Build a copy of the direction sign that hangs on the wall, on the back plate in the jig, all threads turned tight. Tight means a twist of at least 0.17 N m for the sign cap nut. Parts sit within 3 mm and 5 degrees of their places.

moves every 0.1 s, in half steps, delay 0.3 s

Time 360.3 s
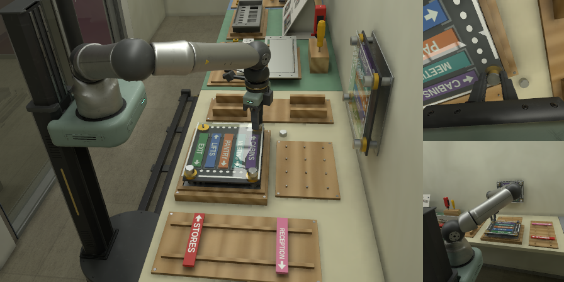C536 R523677516500600500552500586024e449594470

R499500499500606500500
R499500499500606500500e501470520
R499500499500606500500
R499500499500606500500e503468524
R499500499500608500500
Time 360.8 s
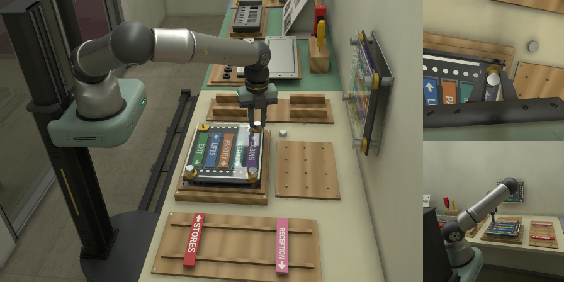C536 R523677517500600500600500500024e449585475

R499500499500608500500e503468527
R499500499500606500500
R499500499500606500500e504470531
R499500499500608500500
R499500499501608501500
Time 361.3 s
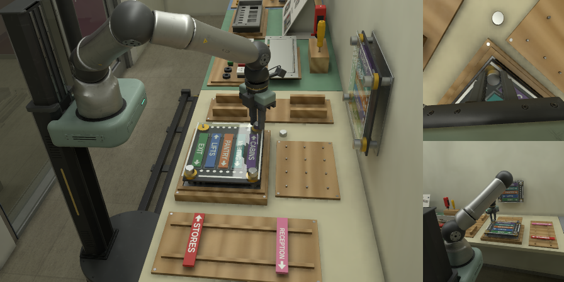C536 R523677516501600500551500414024e450577482

R499500499501606501500e506474532
R499500499500606500500
R499500499500606500500e506476535
R500500500500606500500
R500500500500606500500
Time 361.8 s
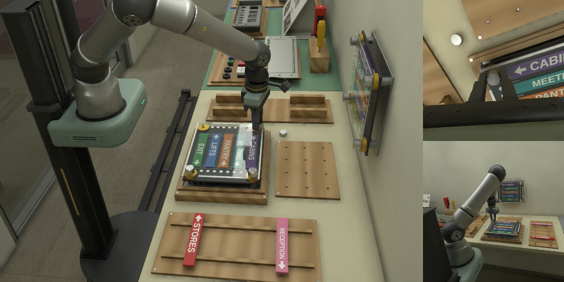C536 R523677516500600500452500412024e451568491

R500500500500608500500e506480535
R500500500500608500500
R500498500500606500500
R500498500500588500500e503488530
R500498500500546500500
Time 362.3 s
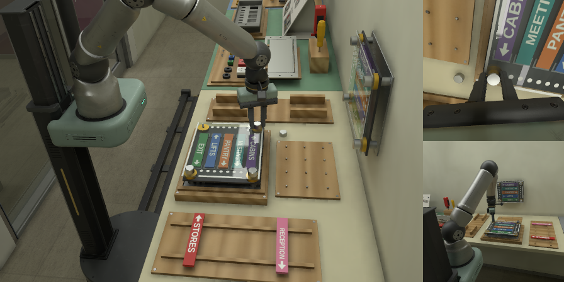C536 R523677516500600500400500497024e453562502

R500498500500514500500
hold
hold
R500498500500498500510
hold
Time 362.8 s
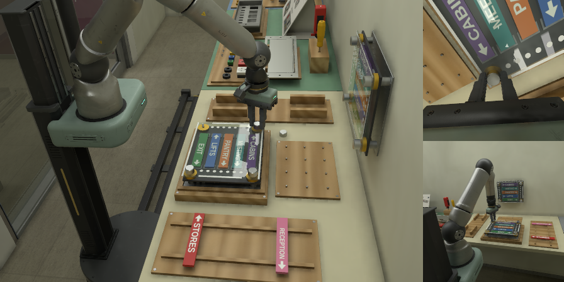C536 R523677516500600500417500556024e454559508

R500500500500500500500
hold
R500502500500484500500
R500500500500440500500
R499500499500406500500
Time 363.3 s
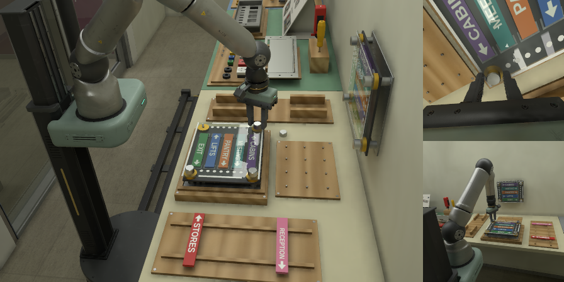C536 R523677516500600500417500556034e454559508

R499500499500396500500e492518458
R499500501500394500500
R500500500500394500500
R501502501500392500500e494526459
R500502500500392500500
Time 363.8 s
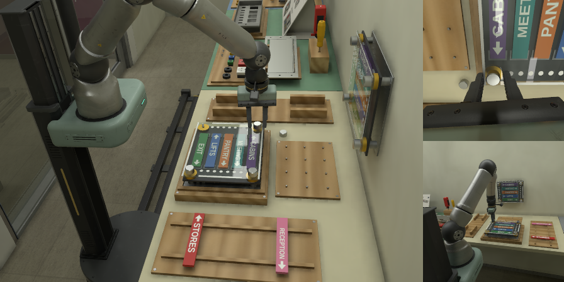C536 R523677516500600500400500497034e453562502

R500500500500394500500e494526462
R501500501500394500500
R501500499499394501500e495530463
R499500499499394499500
R500500500500394500500e494530468
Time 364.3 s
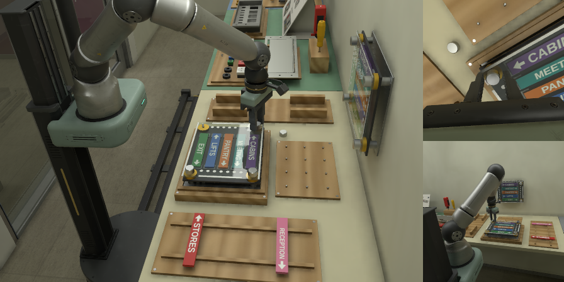C536 R523677516500600500443501418034e451568491

R500500500500394500500
R500502500500394500500e496534469
R499500501500394500500
R500500500500394500500e499532475
R500500500499392499500
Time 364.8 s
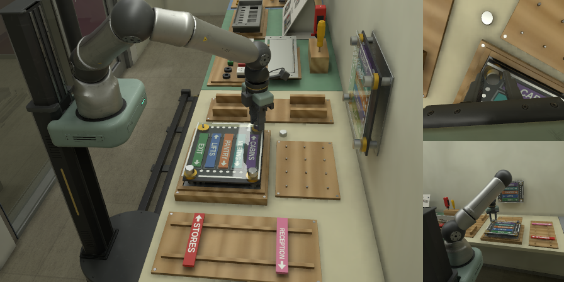C536 R523677516500600500550500413034e450577482

R500502500499392499500e499534477
R501502501500394500500
R500500500500394500500e498532482
R500500500499394499500
R500500500499394499500e498528485
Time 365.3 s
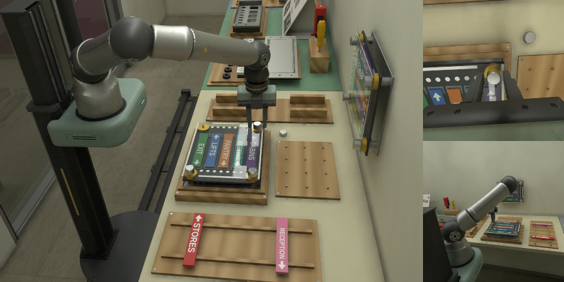C536 R523677516500600500600500499034e449586474

R500500500500394500500
R500500500500392500500e499530486
R500500500500392500500
R500502500500412500500e501524490
R500500500500454500500
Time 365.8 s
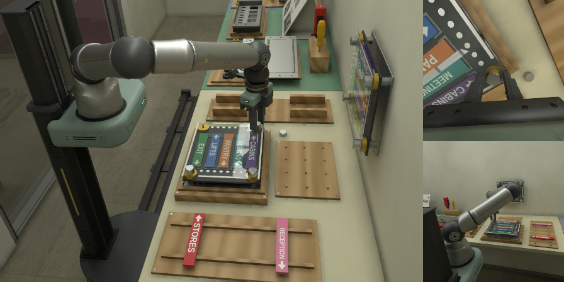C536 R523677516500600500553500585034e448594470

R500500500500486500500
hold
R500500500500502500466
hold
hold
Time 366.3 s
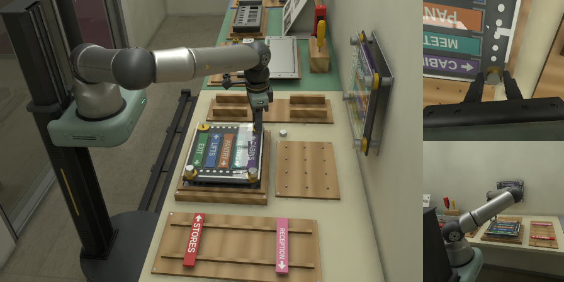C536 R523677516500600500492500600034e448599468

hold
R500500500500516500500
R500500500500558500500e500488506
R500500500500594500500
R500500500500606500500e501474511
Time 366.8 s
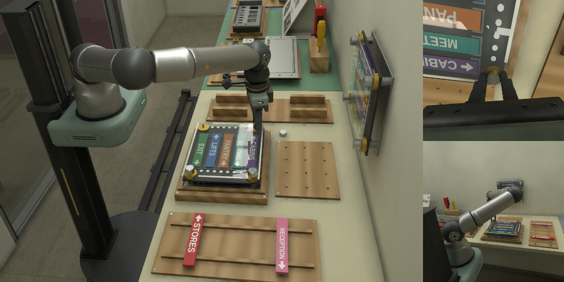C536 R523677516500600500493500600024e448599468

R500500500500606500500
R500500500500606500500e501472514
R500500500500608500500
R500500500500608500500e501470517
R500500500500606500500
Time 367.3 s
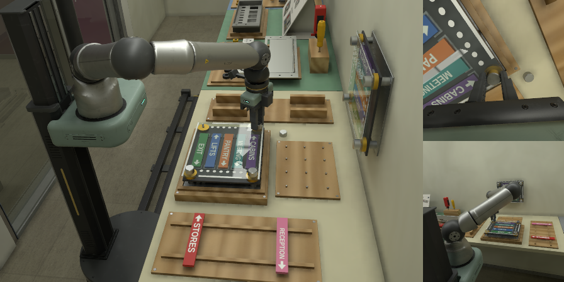C536 R523677516501600500568500573024e449592471

R500500500501606501500e502472518
R500500500500606500500
R500500500500606500500e501468523
R500500500500608500500
R500500500500608500500e503468527
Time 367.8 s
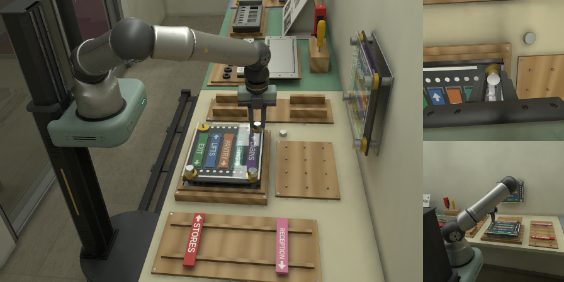C536 R523677516500600500598500479024e449584476

R500500500500608500500
R500500500500608500500e503470530
R500500500500608500500
R499500499500608500500
R500498500500608500500e504472531
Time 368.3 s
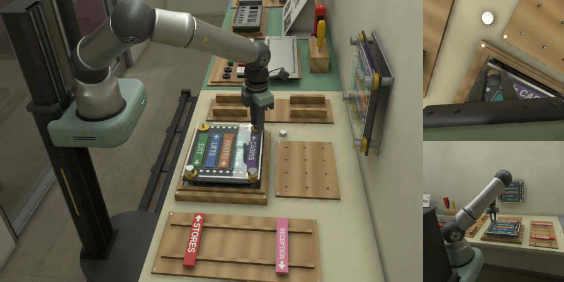C536 R523677516500600500532500405024e450575483

R500498500501608499500
R500498500501610499500
R500498500500610500500e506476538
R501498499500608500500
R501498499500608500500
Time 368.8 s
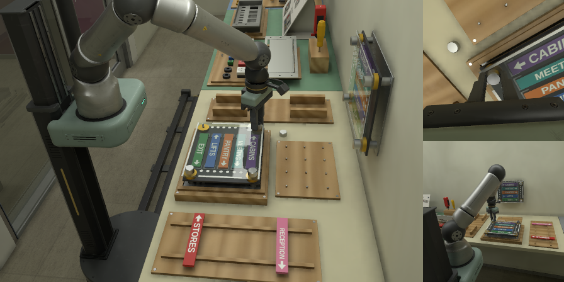C536 R523677516500600500436500423025e452568492

R499498501500608500500e506480538
R500500500500610500500
R499500499500592500500
R499498499500548500500
R499498499500516500500
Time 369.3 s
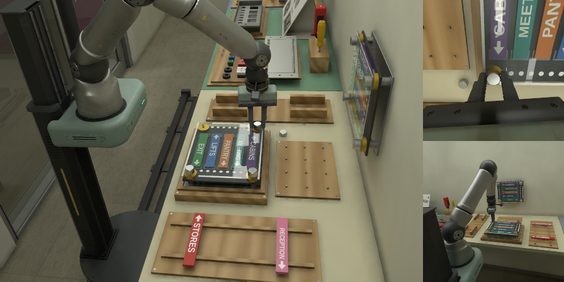C536 R523677517500600500401500516025e454561503

hold
hold
R499498499500500500510
hold
hold
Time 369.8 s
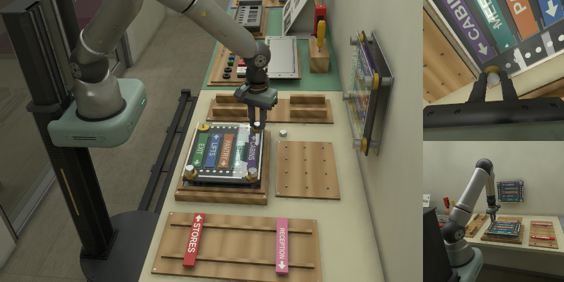C536 R523677516500600500417500556024e454559508

hold
R501498501
R500488500
R504476504
R516468509500498500500e496496502
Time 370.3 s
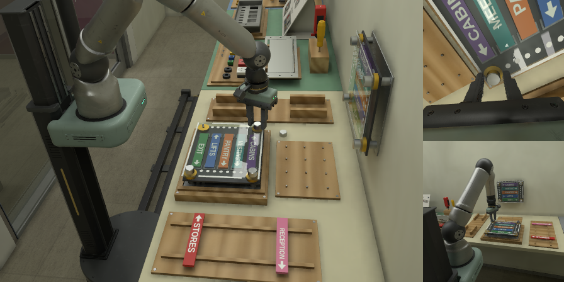C536 R523677516500600500417500556034e454559508

R538478518500496500504e513510501
R562506530500492500500e544536505
R577530538500490500500
R571534535500492500500
R556528527500494500500
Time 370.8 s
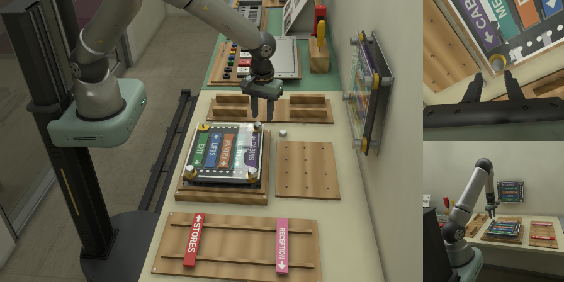C536 R529671519501600500416500554038e454559508

R538518518500496500500
R522510509499496499503
R510504504
R501502501
hold
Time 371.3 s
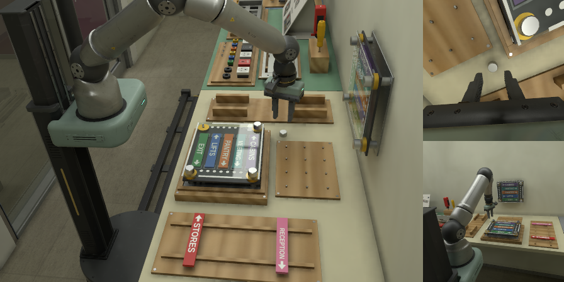C536 R544678527500600500412500548038e468572512

hold
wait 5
R501502499
hold
hold
hold
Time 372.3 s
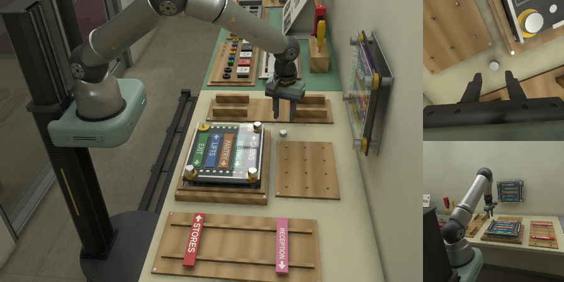C536 R545679527500600500412501548041e469572512

R499508501
R499520501
R499538501501500501500
R499548501e517528491
R500546503
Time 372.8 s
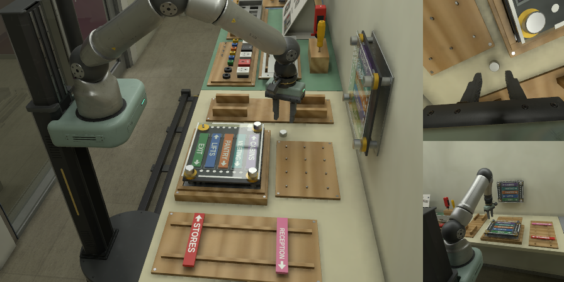C536 R545680527500600500412501548041e470573512

R500538503
R499530501
R500522500
R500512500
hold
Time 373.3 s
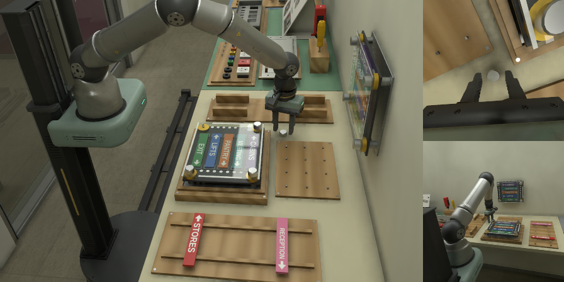C536 R545692527500600500412500548041e473579511

hold
R499500499500502500491
hold
R500500500
hold
R500500500500498500468
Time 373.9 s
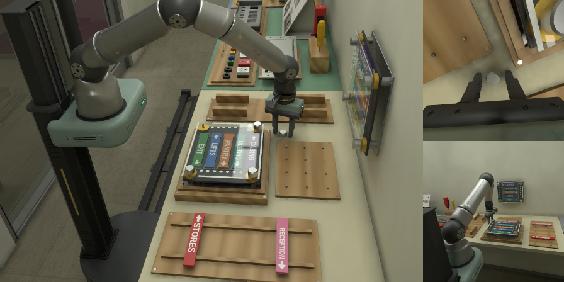C536 R545694527500600500412500548036e474580512

hold
R500500500500500500500
hold
hold
hold
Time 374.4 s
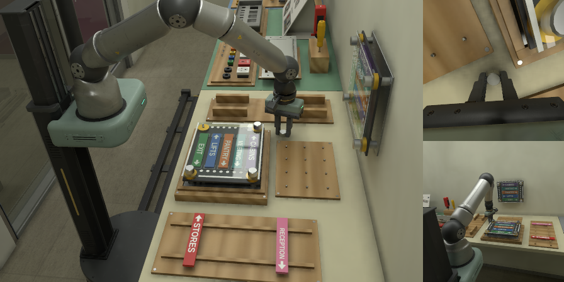C536 R545694527500600500412500548024e474580512

R500488500
R500472500
R497450500
R491430498e471460496
R470418497e454444494
R444420493e439430496
R422436494e428428496
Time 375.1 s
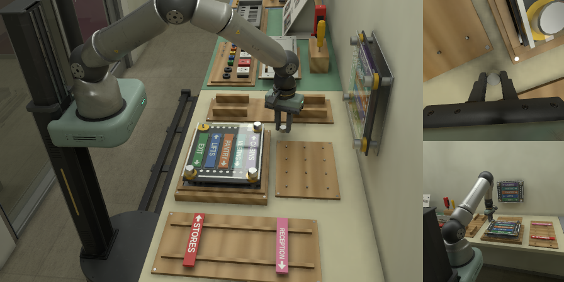C536 R544688527500600500412500548024e472577512

R408454492e423432498
R399472489e424438501
R395484488e427444503
R395496488e430450509
R395502488e433458512
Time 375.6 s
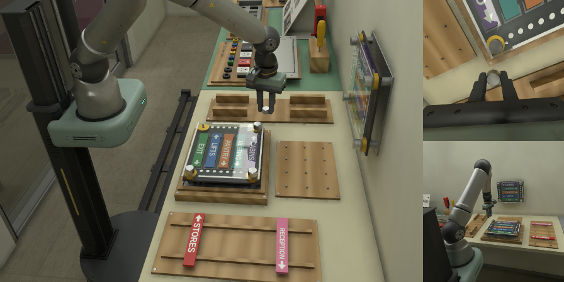C536 R530670526501600500412500548024e455558511

R395508488e436462514
R396512489e441468517
R406516490e451476515
R422518491e462482512
R446514494
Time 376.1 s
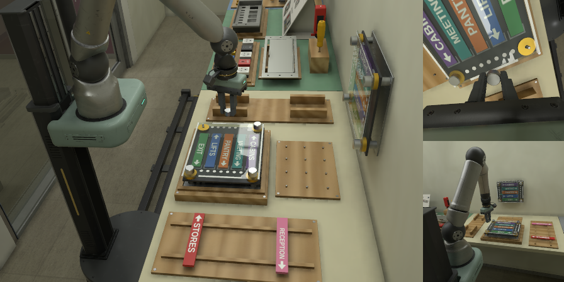C536 R498668522500600500412500548024e435545514

R467510497
hold
hold
R500500500
hold
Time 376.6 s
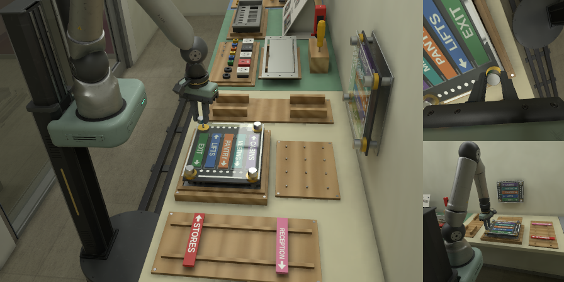C536 R479672520500600500412500548024e426540517

hold
R505504507
R508510512
R508514512
R506516508
R504516504
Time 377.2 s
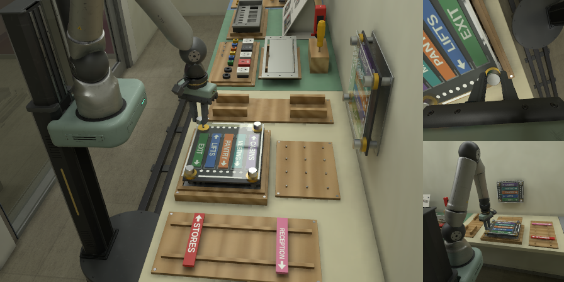C536 R479672521500600500412500548024e427540517

R501514501499506499500
R500506500499540499500
R500502500500574500500
R500502500500588500500
R500502500500590500500
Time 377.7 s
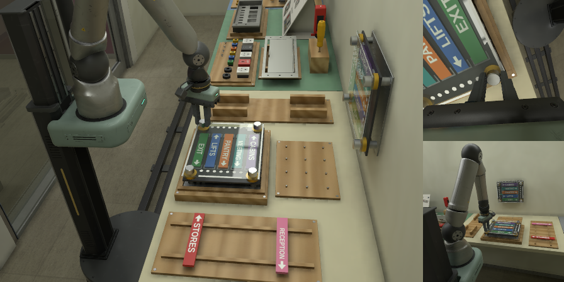C536 R481677523500600500413500550024e431542517

R500502500500590500500e512494543
R500502500500584500500e512494549
R500502500500552500500
hold
hold
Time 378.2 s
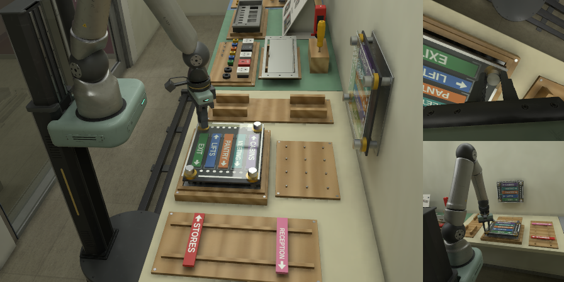C536 R481677523500600500475500597024e433541525

R500502500500500500510
R500502500500500500509
R499502499e503500508
hold
R499500501500492500500
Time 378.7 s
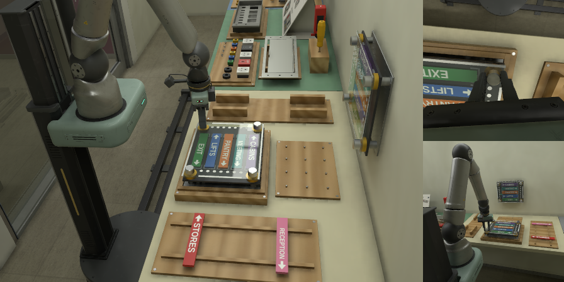C536 R481677523500600500498500600029e434541529

R500500500500454500500e502500504
R500500500500414500500
R500500500500396500500
R499500499500394500500
R500500500500394500500
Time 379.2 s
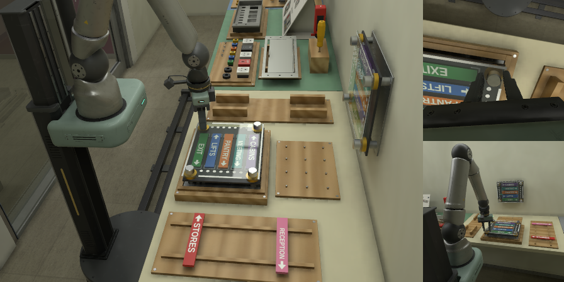C536 R481677523500600500482500598033e435540530

R500500500500392500500
R500500500500392500500
R500500500500394500500e493504469
R501500501500394500500
R500500500500394500500
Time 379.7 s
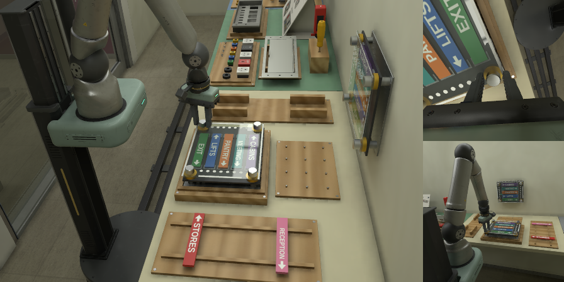C536 R481677523500600500407500536033e433541525

R500500500500394500500
R500500500500394500500e491510462
R500500500500392500500
R500500500500392500500
R500500500500394500500
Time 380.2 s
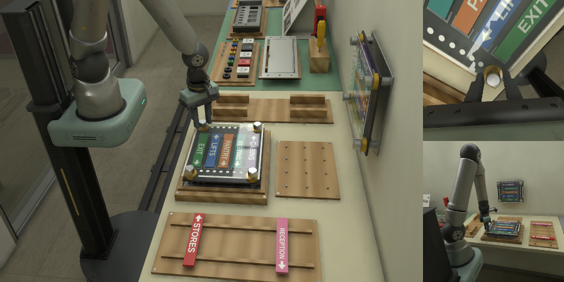C536 R481677523500600500422500438033e432542517

R500502500500394500500e494516456
R500502500500394500500
R500500500500394500500e491520454
R500500500499394499500
R500500500499394499500e491524451
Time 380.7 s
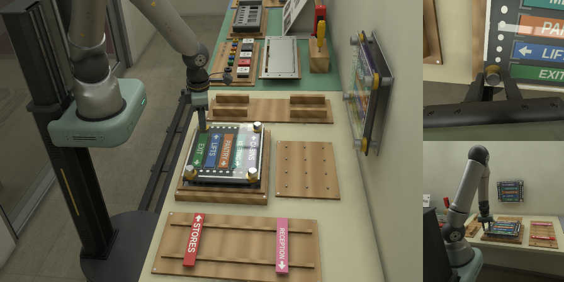C536 R481677523500600500503500400033e429546506

R500500500500394500500
R500500500500392500500
R500500500500392500500
R500500500500394500500e492538449
R500502500500394500500
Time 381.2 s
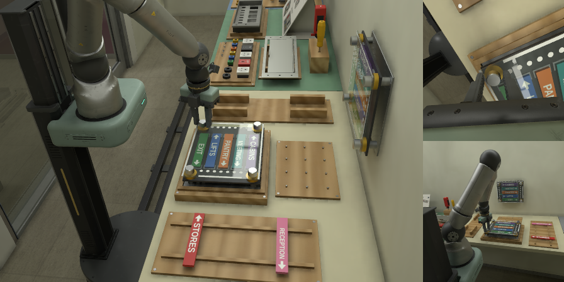C536 R481677523500600500592500461033e426552492

R500502500499394499500
R500500500499394499500e494540456
R500500500500392500500
R500500500500394500500
R500500500500402500500e496538469
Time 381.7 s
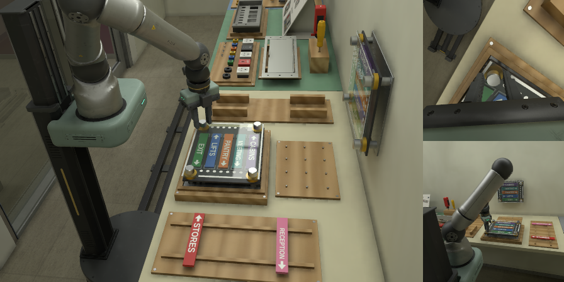C536 R481677523500600500580500560033e424562480

R500500500500438500500
R500500500
hold
R500500500500500500467
hold
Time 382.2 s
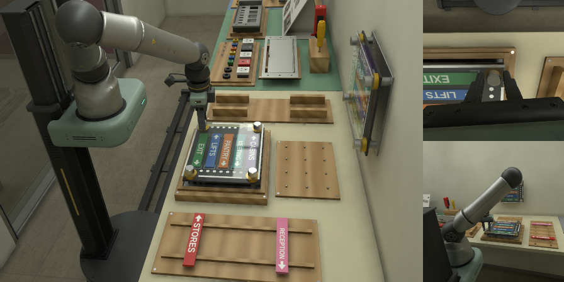C536 R481677523500600500504500600033e423572470

hold
hold
R500500500500508500500
R500500500500546500500
R500500500500588500500e504470525
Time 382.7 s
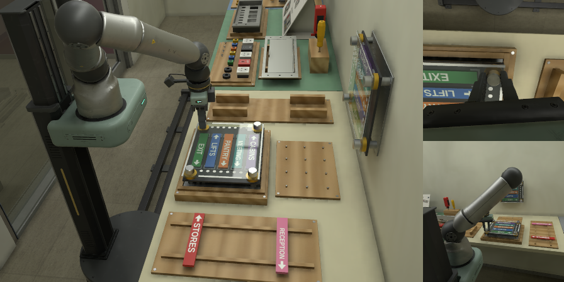C536 R481677523500600500503500600024e423572470

R500500500500604500500
R500500500500606500500
R500500500500606500500
R500500500500606500500e506464541
R500500500500606500500
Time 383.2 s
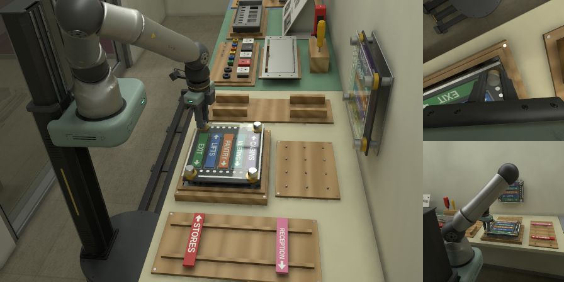C536 R481677523500600500556500583024e424566475

R500500500500606500500
R500500500500606500500
R500500500500608500500e506472546
R500500500500608500500
R500500500500606500500
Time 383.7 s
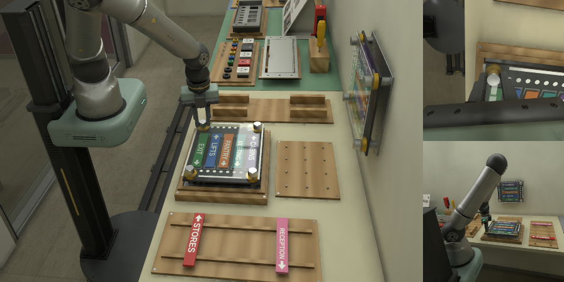C536 R481677523500600500600500495024e426555488

R500500500500606500500
R500500500501606499500
R500500500500606500500e509484538
R500500500500606500500
R500500500500608500500
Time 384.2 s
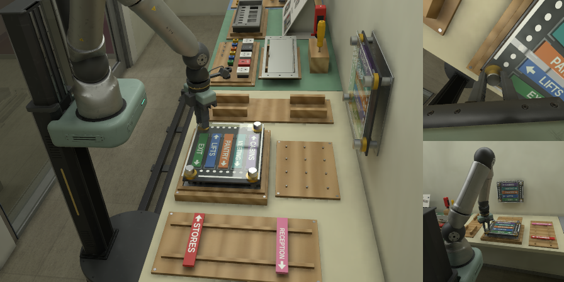C536 R481677523500600500547500412024e428547502

R500500500500608500500
R500500500501606499500
R500500500500606500500e505494527
R500500500500606500500
R500500500501606499500
